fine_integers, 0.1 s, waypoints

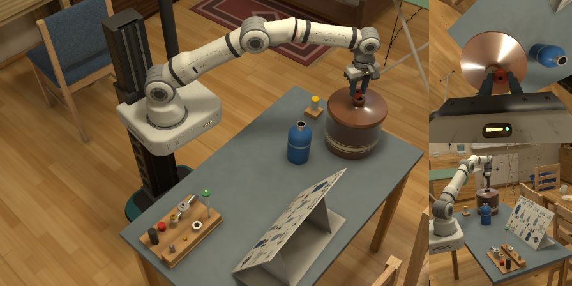R 541 533 293, 0 0 -100, -38 -93 0, 32. Base. Camera 1260 -625 1467, -55 39 -74, 63 77 -6
54069,53250,29287,-30818,6018,-37,3249,0,0,0

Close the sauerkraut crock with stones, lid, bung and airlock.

53386,55646,29185,-30771,6014,-38,0,33,1,-1
